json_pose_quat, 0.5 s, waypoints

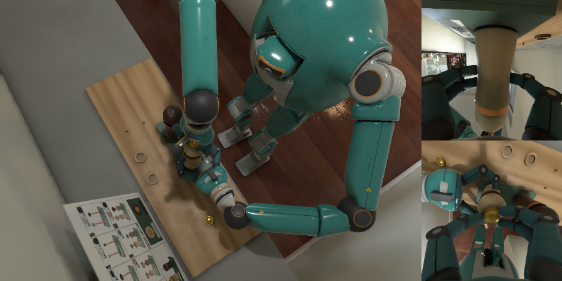R 465 100 189, 0 -1 -100, 30 -95 1, 23, tips 0 -22 130, 12 19 130, -12 17 130. L 466 90 101, -1 -97 -26, 100 -1 0, 44, tips 0 33 130, 12 -27 130, -12 -28 131. Base. Camera 647 326 1010, -25 -24 -94, -84 54 9
{"right": {"position": [0.465, 0.100, 0.189], "rotation": [0.004, 0.988, 0.153, 0.002], "gripper": 0.023, "thumb": [0.000, -0.022, 0.130], "index": [0.012, 0.019, 0.130], "middle": [-0.012, 0.017, 0.130]}, "left": {"position": [0.466, 0.090, 0.101], "rotation": [0.429, 0.564, 0.558, -0.431], "gripper": 0.044, "thumb": [0.000, 0.033, 0.130], "index": [0.012, -0.027, 0.130], "middle": [-0.012, -0.028, 0.131]}, "base": [0.000, 0.000, 0.000]}

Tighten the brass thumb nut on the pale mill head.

{"right": {"position": [0.466, 0.099, 0.188], "rotation": [0.004, 0.766, 0.642, -0.001], "gripper": 0.024, "thumb": [0.000, -0.021, 0.130], "middle": [-0.012, 0.020, 0.130]}, "left": {"position": [0.466, 0.090, 0.099], "gripper": 0.029, "thumb": [0.000, 0.024, 0.128], "index": [0.012, -0.020, 0.128], "middle": [-0.012, -0.020, 0.129]}}
